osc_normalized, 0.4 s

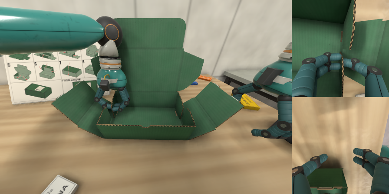R 376 -263 81, 0 11 -99, -100 -2 0, 61, tips 0 -40 139, 12 38 140, -12 39 140. L 468 115 39, -14 8 -99, -2 100 8, 0, tips 0 10 128, 12 -5 130, -12 -6 128. Base. Head 0 33. Camera 196 0 270, 84 0 -54, 0 -100 0

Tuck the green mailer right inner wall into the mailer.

[-0.035, 0.263, 0.081, 0.116, -0.007, 0.014, 0.02, 0.000, 0.000, 0.000, 0.000, 0.000, 0.000, 0.000, 0.000, 0.000, 0.000, 0.000, 0.000, 0.000, 0.000, 0.000, 1.00, 0.000, 0.000, 0.000, 0.000, 0.000, 0.000, 0.000, 0.000, 0.000, 0.000, 0.000, 0.000, 0.000, 0.000]
